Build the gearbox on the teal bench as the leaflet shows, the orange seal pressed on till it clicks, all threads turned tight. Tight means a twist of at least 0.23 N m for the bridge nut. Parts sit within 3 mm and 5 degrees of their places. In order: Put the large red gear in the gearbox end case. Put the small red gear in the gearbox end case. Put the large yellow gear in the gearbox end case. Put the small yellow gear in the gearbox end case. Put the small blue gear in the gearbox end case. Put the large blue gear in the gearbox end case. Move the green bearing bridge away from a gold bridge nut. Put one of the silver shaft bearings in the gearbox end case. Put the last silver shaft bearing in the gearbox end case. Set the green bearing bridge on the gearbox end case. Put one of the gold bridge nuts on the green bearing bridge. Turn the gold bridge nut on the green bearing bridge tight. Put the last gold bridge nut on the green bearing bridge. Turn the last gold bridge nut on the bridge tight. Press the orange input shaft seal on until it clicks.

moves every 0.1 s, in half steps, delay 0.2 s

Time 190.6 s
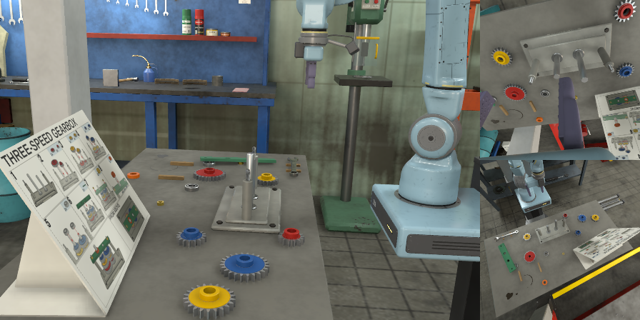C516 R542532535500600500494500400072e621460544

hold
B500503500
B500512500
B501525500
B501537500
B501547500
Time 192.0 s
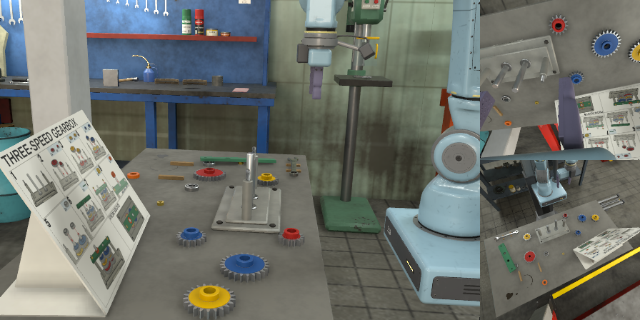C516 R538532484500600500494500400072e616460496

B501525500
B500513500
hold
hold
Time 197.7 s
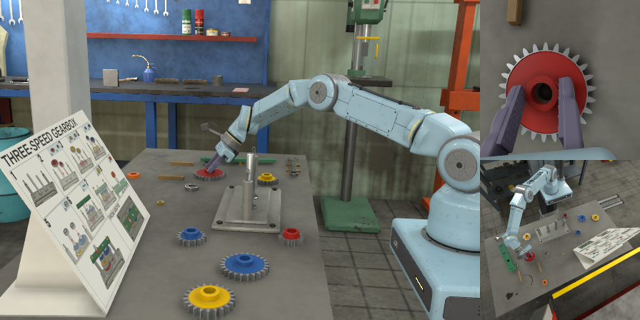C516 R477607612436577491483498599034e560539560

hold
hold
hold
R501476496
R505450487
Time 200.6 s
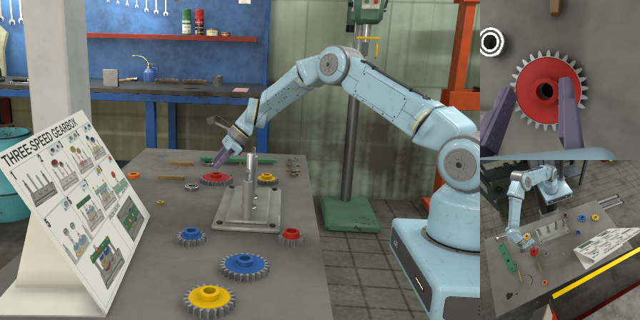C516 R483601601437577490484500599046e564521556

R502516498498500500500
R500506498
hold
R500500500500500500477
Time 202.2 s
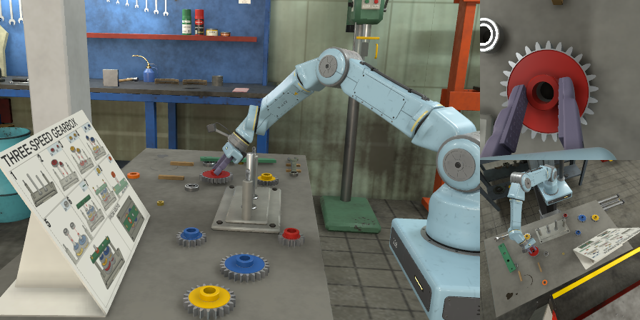C516 R483603599437577490484500599033e565521556

R517424420
R518432418e532422452
R522434417e534426451
R526434416e535428447
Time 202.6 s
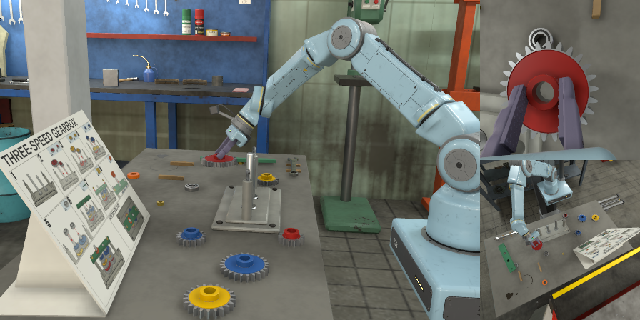C516 R486587585437577490484500599033e569502546

R528436416
R532440415
R536446414
R539452409
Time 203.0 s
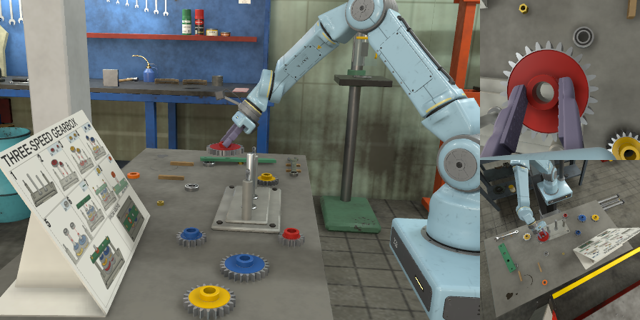C516 R490576569437577490484500599033e577487534

R541460411
R540470413500502500500
R537478418
R530492434
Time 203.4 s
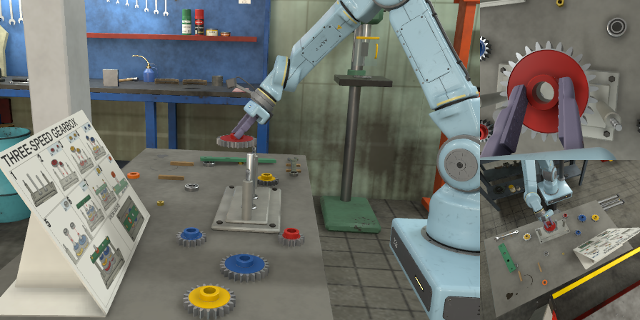C516 R499565548437577490484500599033e586475521

R520502454
R511504477
hold
hold
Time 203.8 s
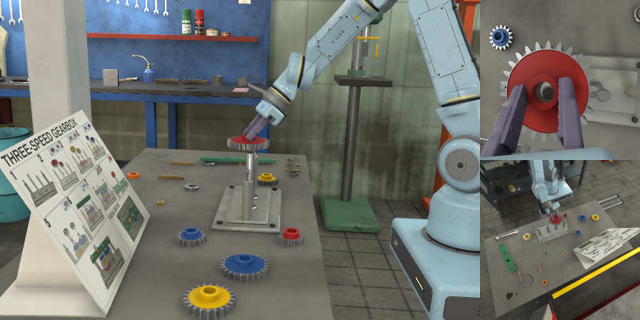C516 R505563534437577491485499599033e592469512

hold
R503506503498488500500
R506518507498480502500e497516540
R504522507498486502500e496516538
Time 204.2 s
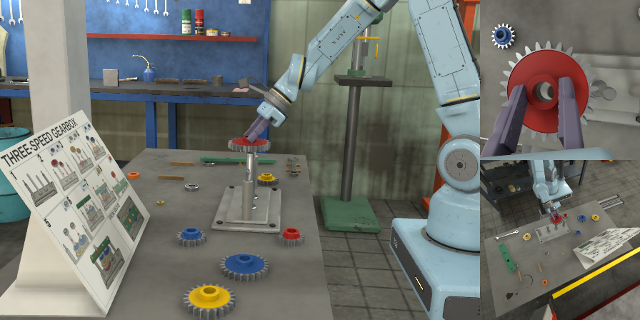C516 R505563532437577491485500599033e592469512

R504518501e495512524
R502520498e494512520
R502536498
R502560498
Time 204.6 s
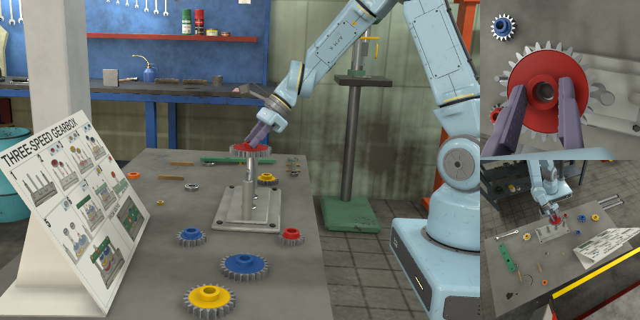C516 R506567533437576484475500597033e592472519

R502582498
R496500501500500500500
R490498502504500499500
hold
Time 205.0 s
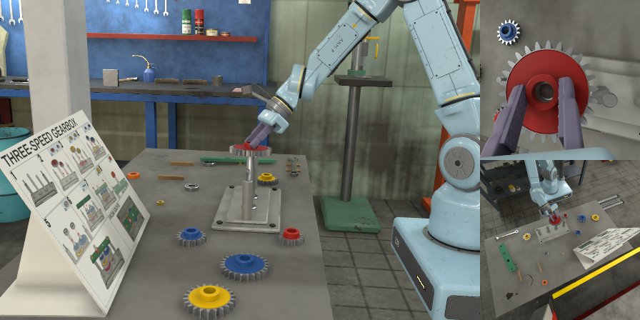C516 R507568534434572479476506597033e592473524

hold
R497494507
hold
R497496507504502501500
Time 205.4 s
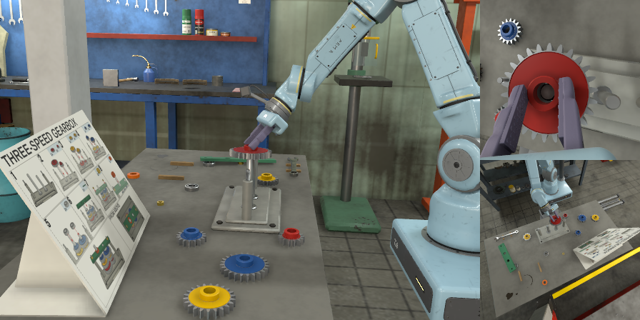C516 R505568533435573479475505597033e592473522

R499496506507502503500
R499494504509502502500
R499496504510502500500
R499500504508502500500
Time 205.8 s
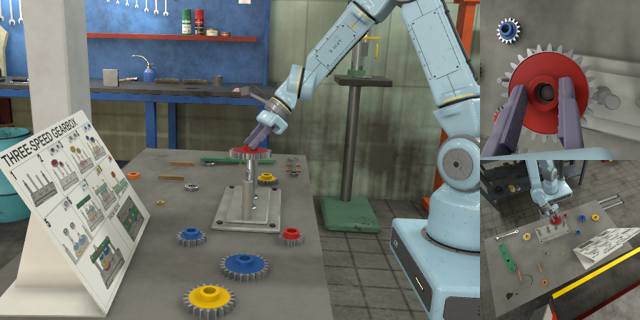C516 R505568533435573481475503597033e592473522

R499506506
R499510506
R499512506
R499514506
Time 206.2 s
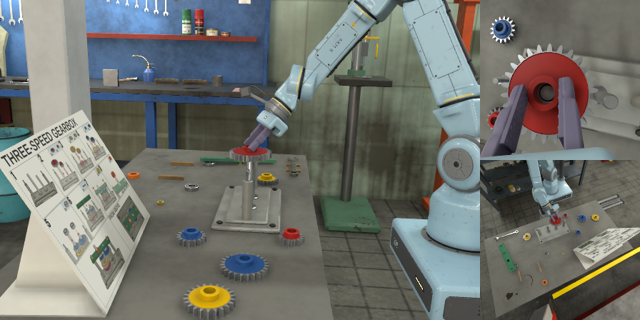C516 R505569533435574484475499597033e592473521

R499514506
R499510506
hold
hold
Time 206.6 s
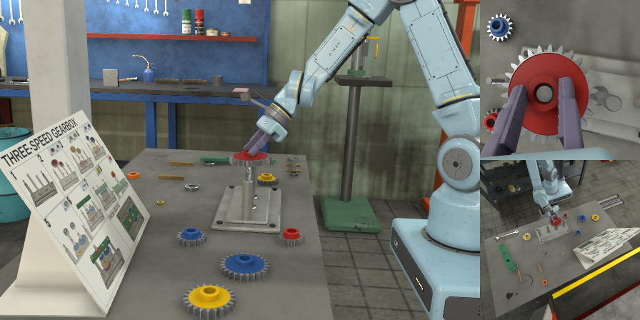C516 R505572533435574484475499597033e591474524

hold
R497504507e501506520
R499512506501502504500e503512532
R500522508501502504500e500520537
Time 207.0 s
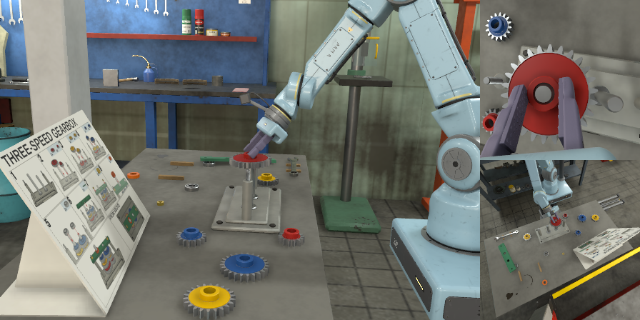C516 R505573533435574484475499597033e591475525

R499530506
R500538508
R500544508
R500548510
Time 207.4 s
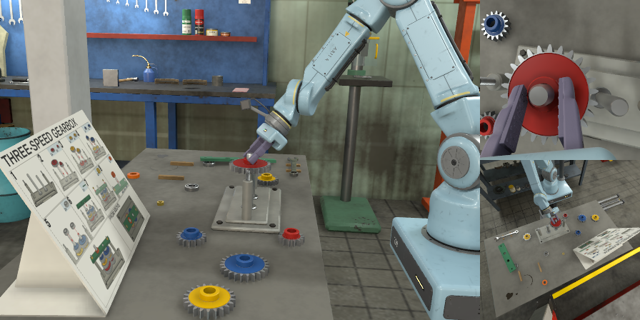C516 R505578533434573484475498597033e591478532

R500548510
R500548510
R500548510
R500546510e464524506
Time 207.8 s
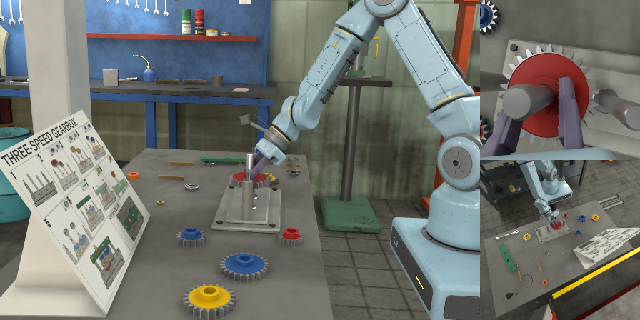C516 R505587533434573484475498597033e584483535

R503538512e473524506
R503530512e478518503
R503524512504502499500e480516501
R501516512e489510505
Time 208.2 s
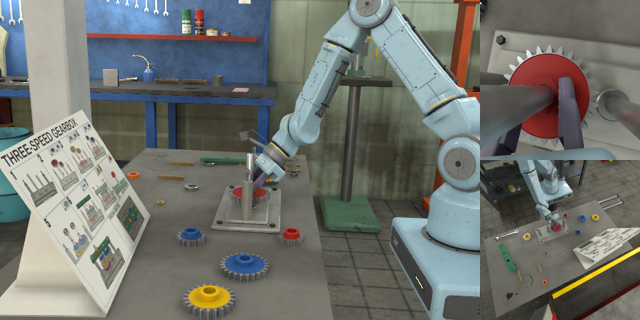C516 R505597532433573484475499597033e577488537

Re496504501
hold
hold
R500502510
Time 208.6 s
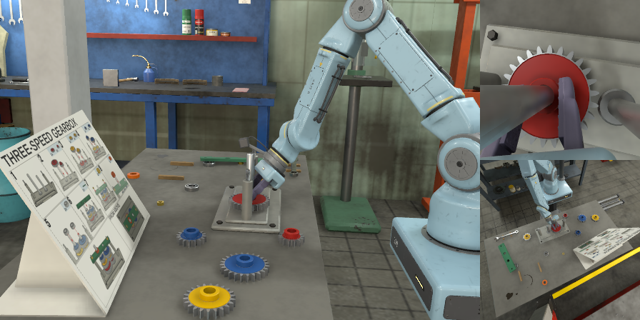C516 R505601532434573484475498597033e574490537

R500504510
hold
R500500510
hold
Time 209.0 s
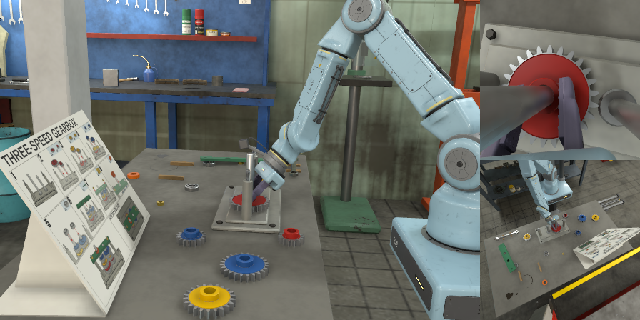C516 R505601532434573484475498597033e574490537

hold
R498502511502502502510
hold
hold
hold
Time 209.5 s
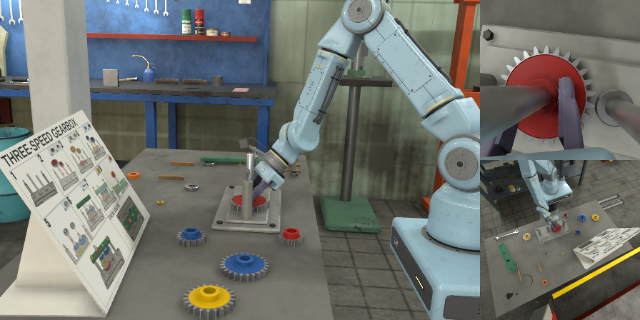C516 R505601534433573485476497597040e573491537

hold
hold
R500502500
R500498502
R509488504
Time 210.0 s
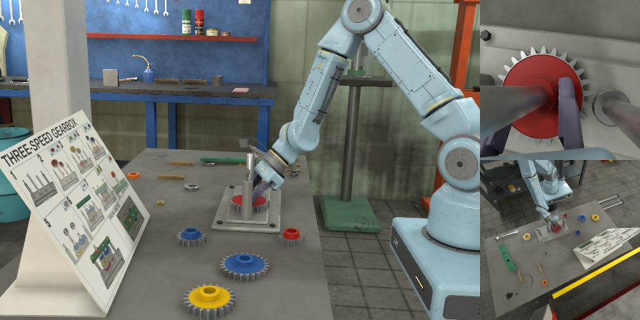C516 R505601534433573486476497597043e573490537

R522474505500498500500
R541470501500492498500
R555474489500482498503e564480518
R554488459500468498500e552492523
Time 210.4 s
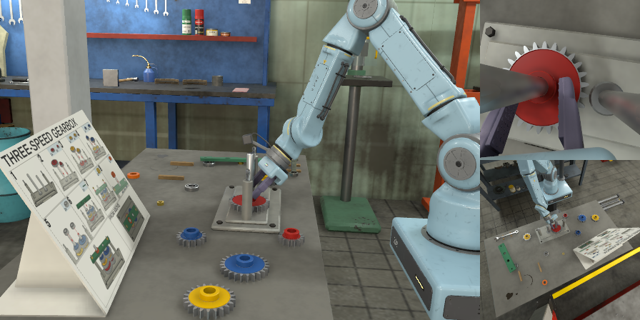C516 R508598535433573485474497597043e577488537

R547500430499458496500e529500518
R531508413501452496500
R518506410501450496500
R512504407499450496500
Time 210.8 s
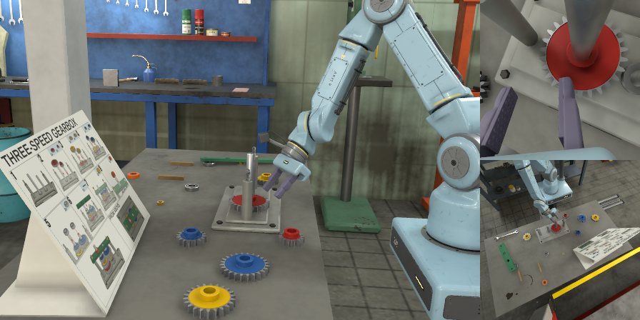C516 R519596524441575469451498587046e587486541

R512502409499450496500
R516504408501452496500
R518508416501460496500
R518516434499476496500
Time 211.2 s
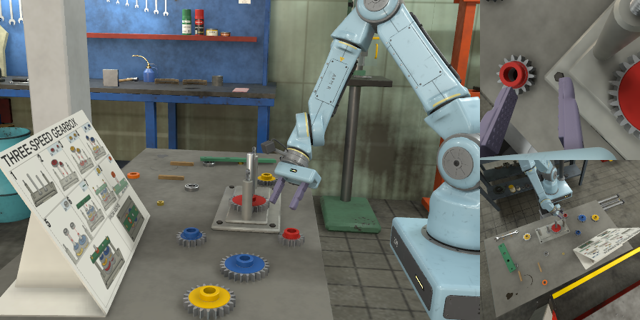C516 R522596504458576450423499563046e581486537

R513518458500490498500
R507512478
hold
hold
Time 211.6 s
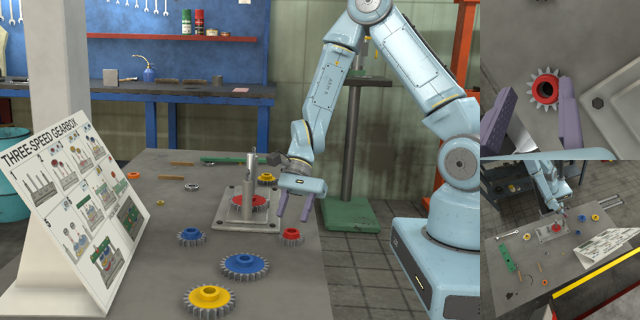C516 R525599492468577445414500550046e575487533

hold
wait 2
R502520502500500502500e502528536
R504538501501500504500e501552567
R505538503501500504500e500554564
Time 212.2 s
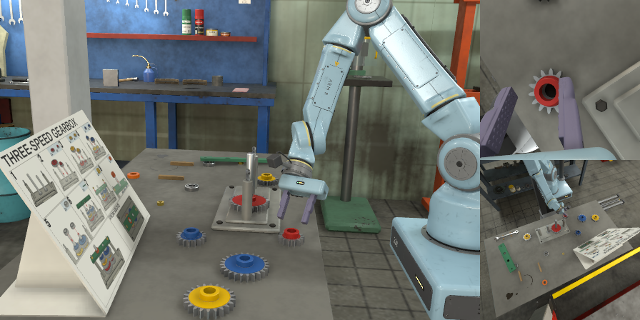C516 R525600491468577445414500550046e574487534

R504528499
R504516499
R502506500
hold
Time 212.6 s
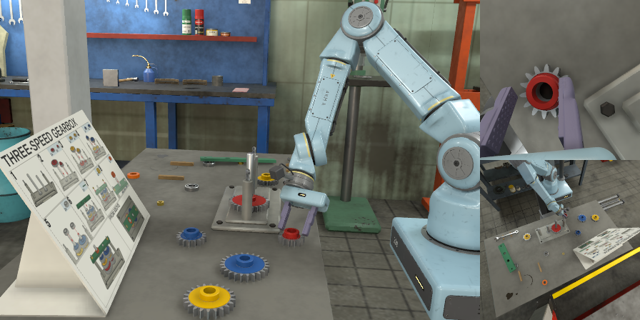C516 R526607492467577445414498550046e574498546

R500500500500500500478
hold
hold
hold
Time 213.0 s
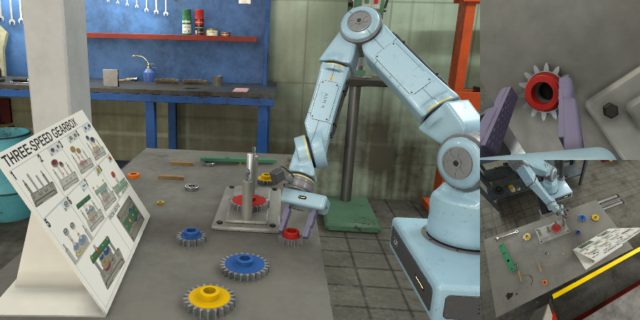C516 R526608491467577445414498550045e575499548

hold
hold
hold
hold
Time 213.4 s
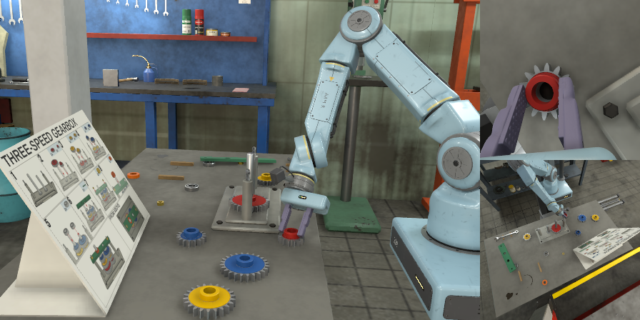C516 R526608491467577445413498550033e575499548

R497476505500502500500
R495452513500506500500
R494438536500516500500
R490438564500528500500
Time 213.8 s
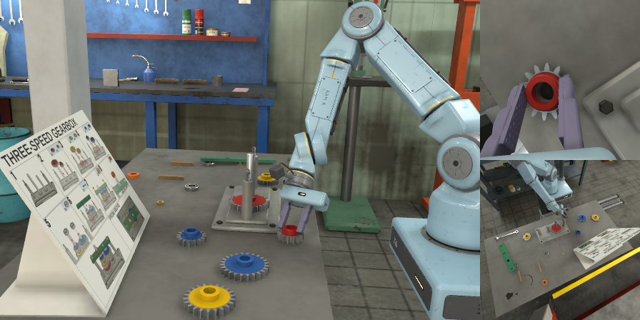C516 R525604493466577446414498551033e575497545

R491440584498536500500
R493446588498540500500
R493450594500544498500
R492450592500544498500
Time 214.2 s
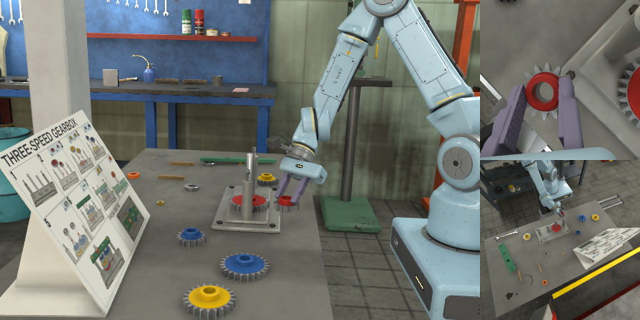C516 R524593504457577453425498566033e584482534

R486450589500544500500
R482450592498544500500
R472454591500542500500
R460458587500540500500
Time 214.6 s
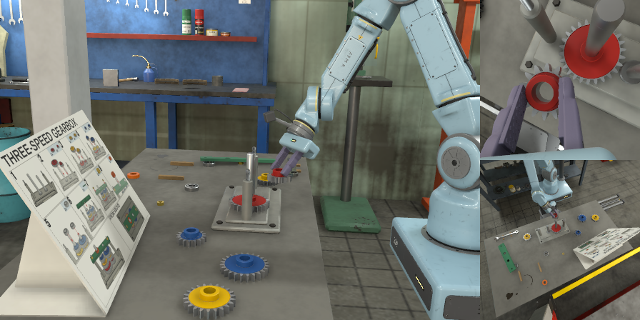C516 R522581527443577471454499589033e593474526

R450468577500534500500e487504499
R449480571500528500500
R457496555500516500500
R469508536
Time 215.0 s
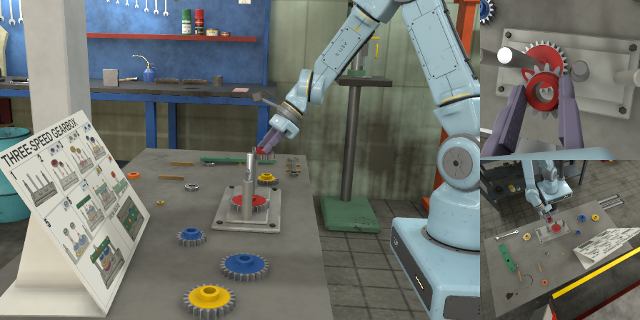C516 R513573545437577487480500598033e593473523

R486508518
R495502505
hold
hold
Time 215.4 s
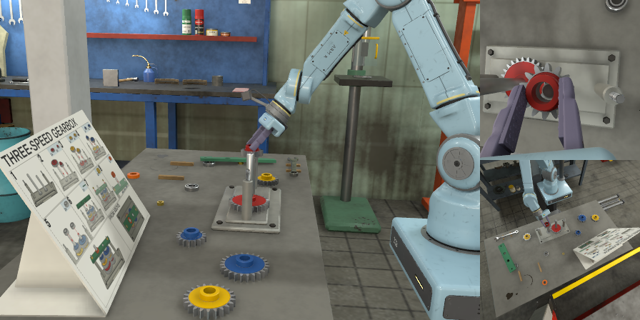C516 R508573552437577490485500599033e588476526

R502510498500502500500
R503520495
R502522498500502502500
R502520500
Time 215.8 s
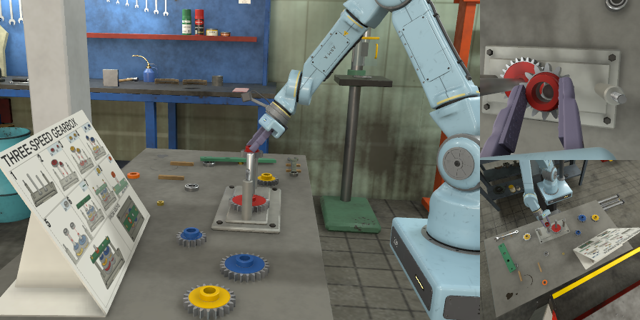C516 R508575552437577491485500599033e588476527

R502526500500500500500
R500536500
R500546500
R500554500e500540555
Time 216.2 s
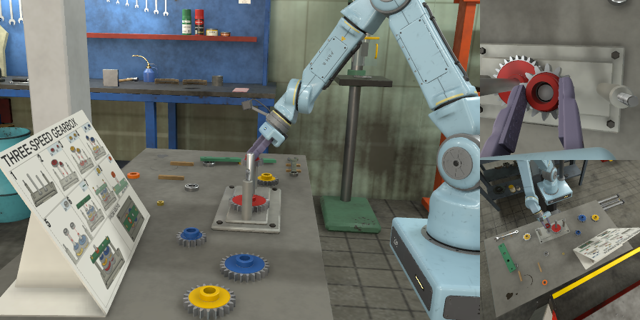C516 R508581551436577492486499599033e588479531

R500560500e500546562
R502556500
R502544500
R500532500
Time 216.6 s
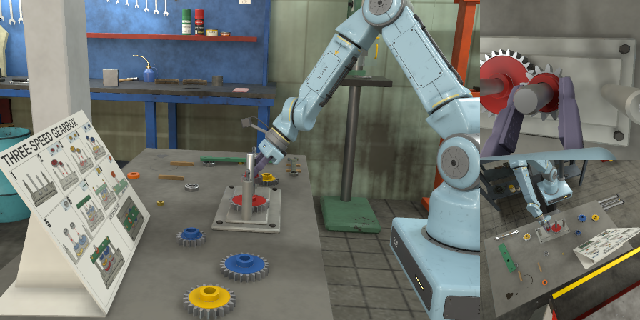C516 R508593552436577492486499599033e587487542

R500526500
R500522500
R502512502
hold
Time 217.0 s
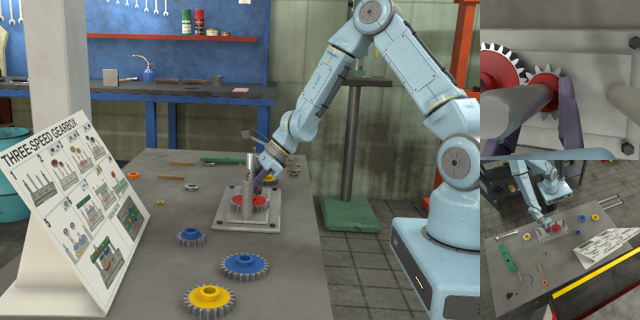C516 R508600552436577492486499599033e583492546

hold
R500500500
hold
hold
R500500500500500500510
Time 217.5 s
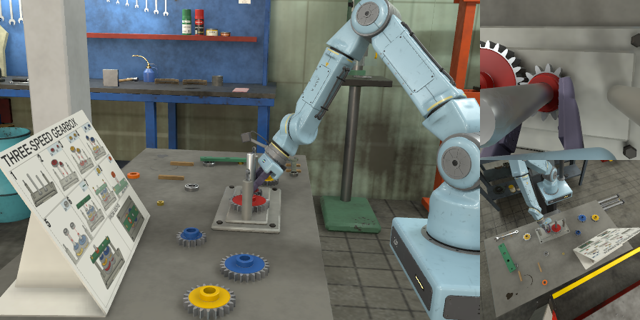C516 R508601552436577492486499599033e582493546

hold
hold
hold
hold
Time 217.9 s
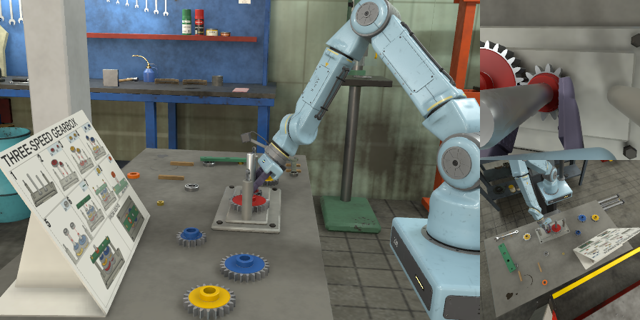C516 R508601552436577492486499599040e581493546

hold
R500498502e508502506
R501494504e512500508
R512482506e524492505
R523470503e538480497
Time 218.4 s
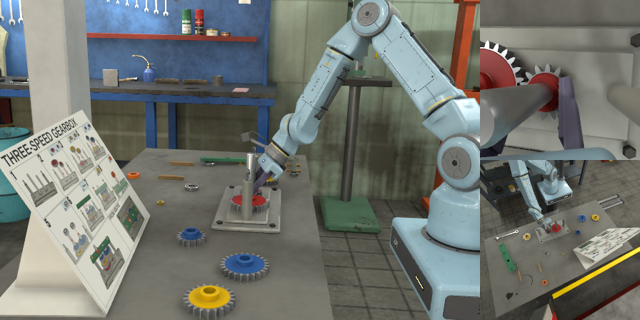C516 R508601552436577492486499599043e582493546

R537458493500498500500e549468489
R547454479500496500500e552458478
R545466447500490500500e534460468
R538486415500486500500e507466459
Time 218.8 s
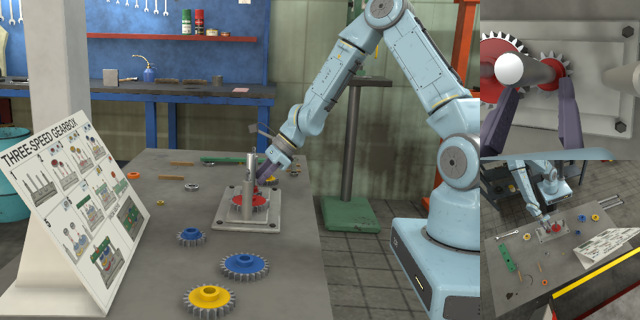C516 R514594551436577491485499599043e590489545

R520500399500482500500
R505508396500480500500
R492510393500480498500
R482508393500480498500
